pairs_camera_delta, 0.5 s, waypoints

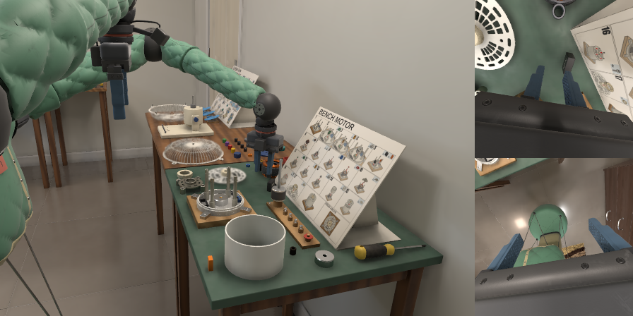R -229 -104 744, -3 94 35, 22 35 -91, 110. L 86 37 1242, -3 94 35, 88 19 -43, 32. Camera 540, 3 -94 -35

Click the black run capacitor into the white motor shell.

R: position x=+0 y=+0 z=+0 rotation rx=+0.1 ry=+0.0 rz=+0.0 | L: position x=+27 y=+8 z=-5 rotation rx=+0.0 ry=-0.8 rz=-0.3
